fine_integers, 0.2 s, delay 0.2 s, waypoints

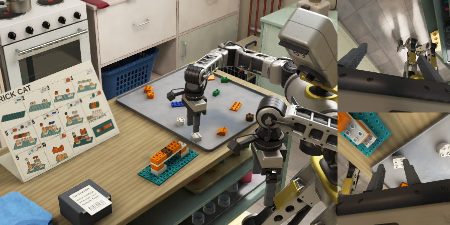R 408 -215 78, 0 0 -100, 31 -95 0, 40. L 318 377 283, 0 0 -100, 0 -100 0, 110. Base. Camera 631 1316 1081, -7 -85 -52, -100 9 0
40803,-21512,7781,-31002,-4920,-80,4035,31842,37718,28324,31408,3,1,11000,0,0,0

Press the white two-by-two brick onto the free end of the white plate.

39409,-23287,4943,-31214,-3842,90,4035,31889,37700,28278,31415,3,3,11000,-57,-3,3
